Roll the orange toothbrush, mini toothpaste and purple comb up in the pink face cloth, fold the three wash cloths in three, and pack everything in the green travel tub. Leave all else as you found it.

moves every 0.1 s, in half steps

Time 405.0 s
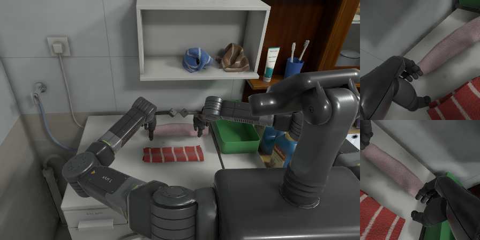C536 R527674476499600506483494598026t515527625i521567626m504567625r488568622l472570609e606620419 L477676475500600504504504400056t515488625i521417626m504418626r488419622l472415609e441639379

R548470465504498501500 L531492475498498499500t500518500i500482500m500481500r500483499l500485496
R548470465504496501500 L529494475498498499500t500514500i500487500r500486499l500490495e496494499
R548470465 L529492475m500492499r500491500l500493497
R548470465502498501500 L531494477498498499500
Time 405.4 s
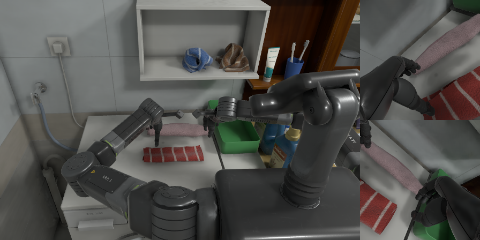C536 R537668469498600509481491598026t515527625i521567626m504567625r488568622l472570609e620617420 L483675470500600503505503400093t515507624i521398626m504400626r488400622l472400604e441638378

R548470465502498501500 L530496479
R547474463502496499500 L532498479
R546476458504496501500e554482489 L534500480498500501500
R546476456506496502500 L534504480
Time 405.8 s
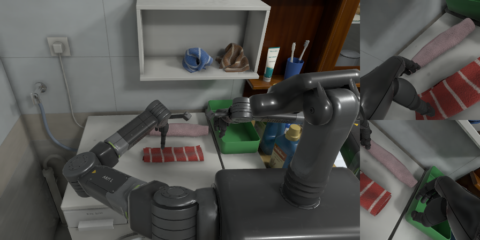C536 R546662462497599511479488597026t515527625i521567626m504567625r488568622l472570609e632614418 L489675466500600502506502400094t515508624i521398626m504399625r488398622l472399604e442639379

R545476456506496502500 L534506482498500499500
R543478453506496502500 L533508484498500499500
R543480455506496502500 L533510484
R542480457506496502500 L533510486498500499500
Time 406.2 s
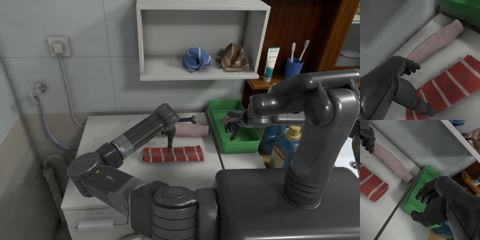C536 R555658453495599516476483596026t515527625i521567626m504567625r488568622l472570609e643612415 L496677463500600501506501400094t515508624i521398626m504399625r488398622l472399604e444641380

R537482460506496500500 L530508487
R528486470 L521504491
R518490480502500501500 L514502493
L507500496
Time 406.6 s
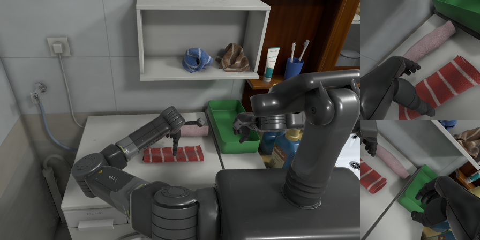C536 R562655447495598519475480595026t515527625i521567626m504567625r488568622l472570609e650612412 L501679461500600500506500400094t515508624i521398626m504399625r488398622l472399604e445643382

hold
hold
hold
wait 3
L499496498
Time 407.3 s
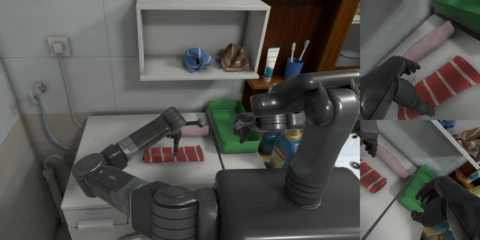C536 R562655447495598519475480595026t515527625i521567626m504567625r488568622l472570609e650612412 L501679461500600500506500400094t515508624i521398626m504399625r488398622l472399604e445643382

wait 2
L502498499
hold
L502504499
L501512498
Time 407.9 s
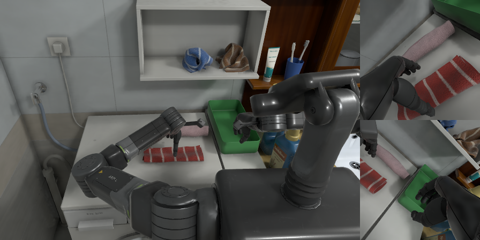C536 R562655447495598519475480595026t515527625i521567626m504567625r488568622l472570609e650612412 L501680461500600500506500400094t515508624i521398626m504399625r488398622l472399604e445643382

L501522498
L501530498
L501532498
L502532499
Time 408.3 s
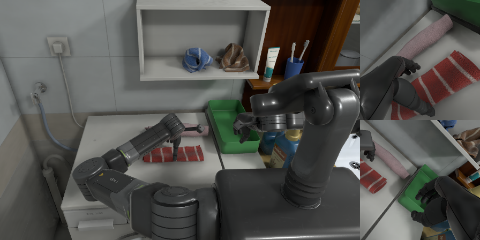C536 R562655447495598519475480595026t515527625i521567626m504567625r488568622l472570609e650612412 L501686461500600500506500400094t515508624i521398626m504399625r488398622l472399604e446645380

L501530496
L501526496
L501518498
hold
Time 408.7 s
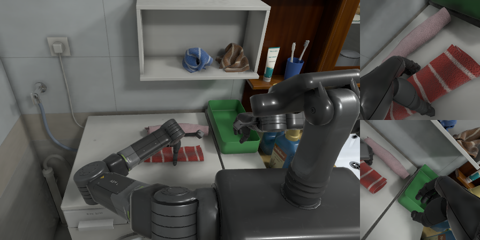C536 R561655447495598519475480595026t515527625i521567626m504567625r488568622l472570609e650612412 L501692461500600500506500400094t515508624i521398626m504399625r488398622l472399604e446648379

hold
hold
Lt500494500i500503500m500506500r500505500l500503501
Lt500489500i500508500m500512500r500510500l500507503
Lt500488500i500510499m500512500r500511500
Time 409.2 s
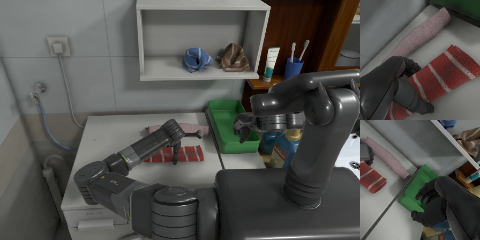C536 R562655447495598519475480595026t515527625i521567626m504567625r488568622l472570609e650612412 L501692461500600500506500400079t515500625i521405626m504407625r488405622l472403606e446648379

Lt500489500i500509499m500512500r500511500l500505503
Lt500489500i500510500m500512500r500511500l500508503
Lt500488500i500513500m500512500r500511500l500512502
Lt500489500i500513500m500512500r500512500l500516501
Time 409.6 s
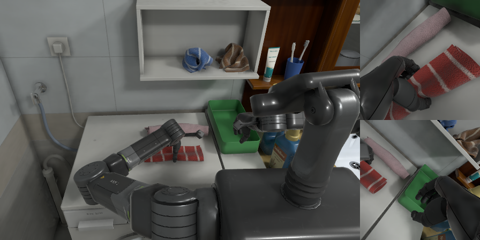C536 R562655447495598519475480595026t515527625i521567626m504567625r488568622l472570609e650612412 L501692461500600500506500400052t515487625i521418625m504421625r488419622l472415609e446648379

Lt500490500i500512500m500510500r500512500l500512500
Lt500491500i500505500m500505500r500505500l500509500
Lt500498500i500505500m500504500r500505500
Lt500497500i500504500
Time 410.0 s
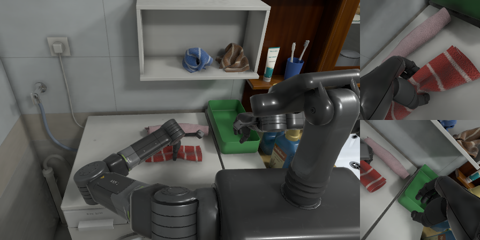C536 R562655447495598519475480595026t515527625i521567626m504567625r488568622l472570609e650612412 L501692461500600500506500400038t515480625i521427625m504428625r488427622l472426609e446648379

Li500503500r500506500l500505500
Lt501492498i500504499m500503499r500506500l500505500
Lt501487497i500506499m500505499r500505500l500506500
Li500506499r500504500
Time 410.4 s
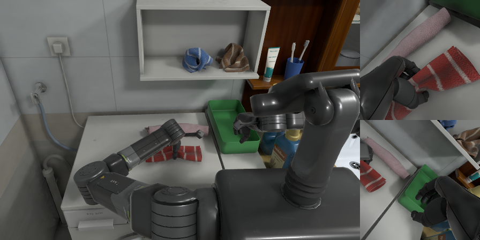C536 R562655447495598519475480595026t515527625i521567626m504567625r488568622l472570609e650612412 L501692461500600500506500400026t516473623i521431625m504432625r488434622l472432609e446648379

Lt500493499
Lt500497500r500502500l500502500
Lt500500501i500501500r500502500l500502500
Lt500501500r500503500l500503500
Lt500502500
Lm500502500
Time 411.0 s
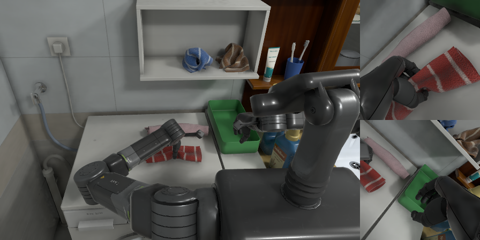C536 R562655447495598519475480595026t515527625i521567626m504567625r488568622l472570609e650612412 L501692461500600500506500400024t515473623i521433625m504433625r488438622l472436609e446648379

hold
Lt500501501i500500501m500501501
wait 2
Lt500499500i500501500m500501500r500502499l500502500
Lm500502500
Li500502500
hold
Lr500502500l500501500
Lt500498500
hold
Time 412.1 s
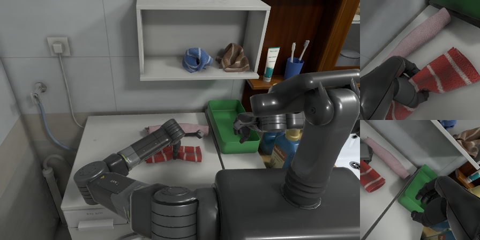C536 R562655447495598519475480595026t515527625i521567626m504567625r488568622l472570609e650612412 L501692461500600500506500400024t515473624i521434626m504435626r488440622l472439609e446648380

Lm500501499
L501498498i500502500l500501500
Lm500502500r500501500
Li500502499
Lt500498500
Lt500497500r500502500l500501500
hold
L501494498
L499488498
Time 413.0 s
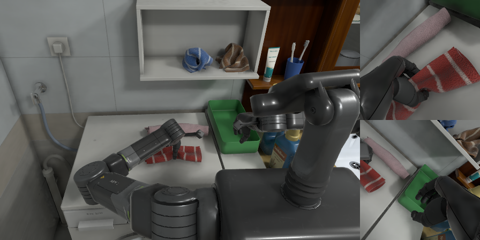C536 R562655447495598519475480595026t515527625i521567626m504567625r488568622l472570609e650612412 L501691461500600500506500400022t516473625i521435625m504437626r488442622l472440609e446648380

L496478499
L494470498m500501499
L490468497500504500500i500501500
L486472496500510500500
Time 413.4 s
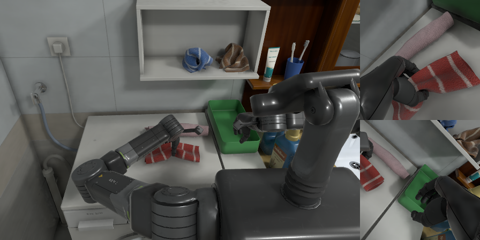C536 R562655447495598519475480595026t515527625i521567626m504567625r488568622l472570609e650612412 L500687461500600500506500400021t516472625i521436625m504437625r488442622l472440609e445646379

L482474497500514500500m500501500e482476491
L478476496500518500500
L476478496500520500500i500501500
L474480495500522500500
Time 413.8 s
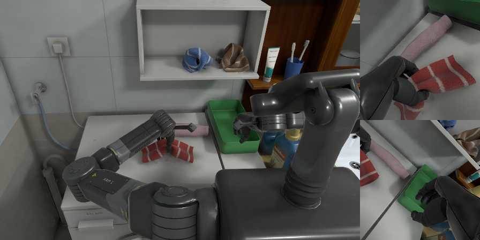C536 R561655447495598519475480595026t515527625i521567626m504567625r488568622l472570609e650612412 L495682460500600500492500400020t516472625i521436625m504438625r488442622l472440609e441641376

L476480496500520500500r500501500
L483484495500514500500t499498499i500501500l500501500
L490488497500508500500
hold
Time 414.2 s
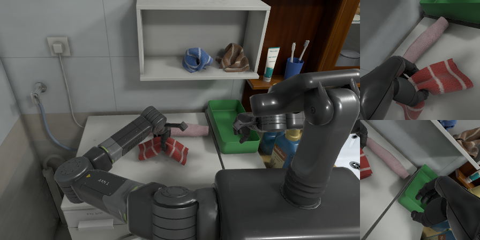C536 R561655447495598519475480595026t515527625i521567626m504567625r488568622l472570609e650612412 L491679460500600500481500402019t516471624i521436625m504438625r488443622l472441609e438639374

hold
hold
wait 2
L503500497
hold
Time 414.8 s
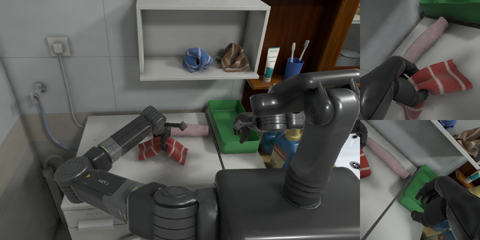C536 R561655447495598519475480595026t515527625i521567626m504567625r488568622l472570609e650612412 L491679459500600500481500402019t515471624i521437625m504438625r488443622l472441609e438639374

hold
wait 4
L499496498500504500500
L495496497500506500500
L489494495500510500500
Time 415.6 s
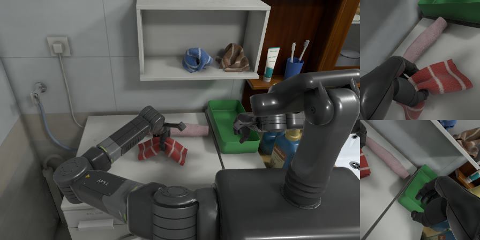C536 R561655447495598519475480595026t515527625i521567626m504567625r488568622l472570609e650612412 L490679459500600500478500402019t515471624i521437625m504438625r488443622l472441609e437639373

L483492494500514500500
L475488493502522501500
L469486492502526501500
L466488489500528500500
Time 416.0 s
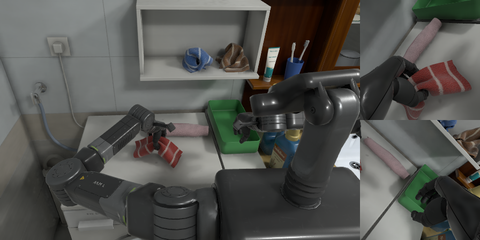C536 R561655447495598519475480595026t515527625i521567626m504567625r488568622l472570609e650612412 L484677458500600500463500407019t515471624i521437625m504438625r488443622l472441609e435637370

L466486489500530500500
L465486491500530500500
L465486491500530500500
L464488489500532500500
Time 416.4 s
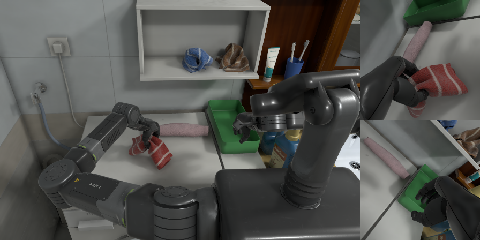C536 R561655447495598519475480595026t515527625i521567626m504567625r488568622l472570609e650612412 L476675456500600500443500418019t515471624i521437625m504438625r488443622l472441609e432635366

L462490486500532500500
L458494485500530500500
L456496485500530500500
L455498484500530500500
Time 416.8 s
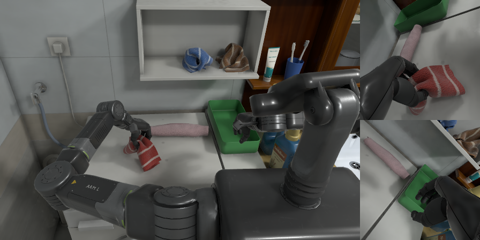C536 R561655447495598519475480595026t515527625i521567626m504567625r488568622l472570609e650612412 L467674453501600500426501432019t515471624i521437625m504438625r488443622l472441609e431634364

L455498484500532500500
L455498482500532500500
L453498482499532502500
L453496484499530502500
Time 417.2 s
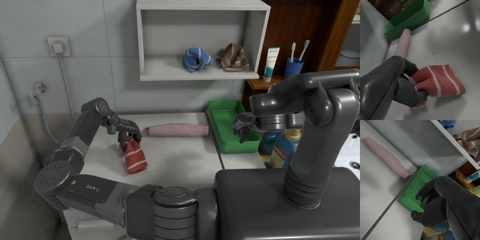C536 R561655447495598519475480595026t515527625i521567626m504567625r488568622l472570609e650612412 L457675450501600500413500451019t515471624i521437625m504438625r488443622l472441609e431634364

L455496484499530502500
L455498484500530500500
L453500482500530500500e506490518
L455504484499530502500
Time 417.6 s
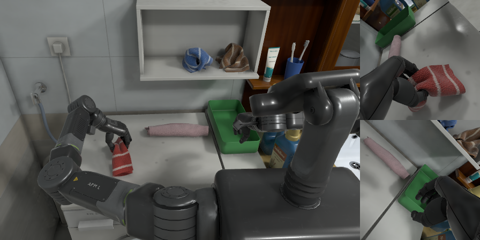C536 R561655447495598519475480595026t515527625i521567626m504567625r488568622l472570609e650612412 L446675446501600500404501471019t515471624i521437625m504438625r488443622l472441609e432633367

L462510486499530502500
L472524489500522500500
L481536493500512500500
L489546495499506502500
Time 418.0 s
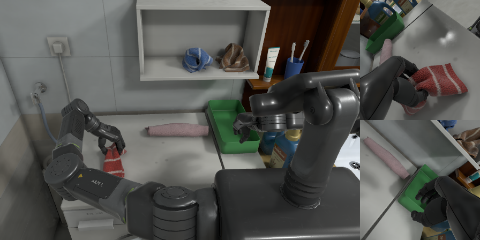C536 R561655447495598519475480595026t515527625i521567626m504567625r488568622l472570609e650612411 L441681445501600500401501484019t515471624i521437625m504438625r488443622l472441609e434633371

R503498497 L493548496499504502500
L495542497502504501500
L496532499
L499522498
